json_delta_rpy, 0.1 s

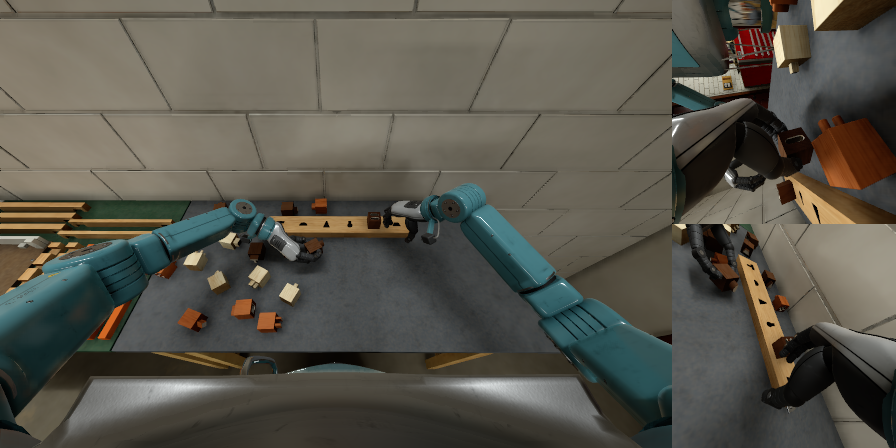R 490 -183 106, -1 -2 -100, 77 63 -2, 58, tips 15 10 125, 21 84 125, 4 84 125. L 464 73 55, 41 -65 -64, 84 54 0, 34, tips 16 -22 124, 21 -71 125, 4 -71 125. Base. Camera 107 0 641, 61 0 -79, 0 -100 0

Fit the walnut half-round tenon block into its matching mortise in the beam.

{"right": {"position": {"x": -1.8, "y": -1.1, "z": 0.2}, "rotation": {"roll": -0.4, "pitch": -0.3, "yaw": 0.9}}, "left": {"position": {"x": 0.1, "y": 0.1, "z": 3.1}, "grip": 0.21}}
